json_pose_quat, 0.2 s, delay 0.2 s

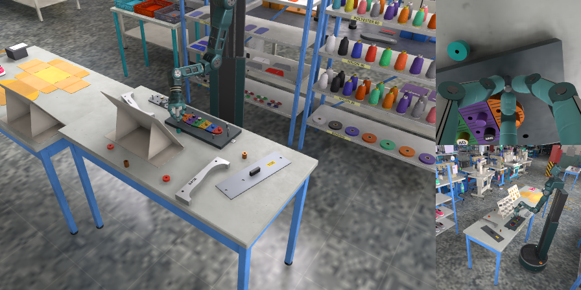R 416 -229 51, 1 -2 -100, -97 -24 0, 11, tips 0 -14 151, 12 7 151, -12 7 152. Base. Camera 2080 200 1204, -78 -10 -62, -11 99 -1
{"arm": {"position": [0.416, -0.229, 0.051], "rotation": [0.005, 0.789, -0.615, 0.008], "gripper": 0.011, "thumb": [0.000, -0.014, 0.151], "index": [0.012, 0.007, 0.151], "middle": [-0.012, 0.007, 0.152]}, "base": [0.000, 0.000, 0.000]}

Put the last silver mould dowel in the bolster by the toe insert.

{"arm": {"position": [0.395, -0.247, 0.110], "rotation": [0.005, 0.765, -0.643, 0.008], "gripper": 0.022, "thumb": [0.000, -0.019, 0.152], "index": [0.017, 0.009, 0.152], "middle": [-0.017, 0.009, 0.152]}}
